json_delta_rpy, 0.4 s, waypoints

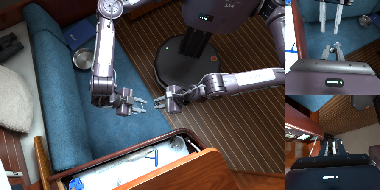R 577 -204 856, -17 78 -61, -98 -20 1, 30. L 546 -147 839, 17 -65 -74, -97 -26 0, 21. Camera 795 -142 1760, -28 -8 -96, -26 97 -1

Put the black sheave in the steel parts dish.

{"right": {"position": {"x": -20.9, "y": 16.5, "z": -17.2}, "rotation": {"roll": 2.9, "pitch": 0.2, "yaw": 3.1}}, "left": {"position": {"x": 0.8, "y": 0.7, "z": -0.1}, "rotation": {"roll": 0.1, "pitch": 0.0, "yaw": 0.2}, "grip": 0.16}}
